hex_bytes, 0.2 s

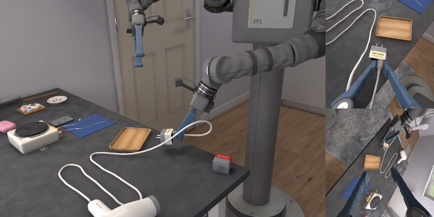R -103 271 1129, 2 77 -63, 16 -63 -76, 72. L 36 480 904, -50 87 2, 21 10 97, 15. Camera 545, -2 39 92, 100 5 0

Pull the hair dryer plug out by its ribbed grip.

8788C490982C8874706BB81E82A7807727F1955FFF
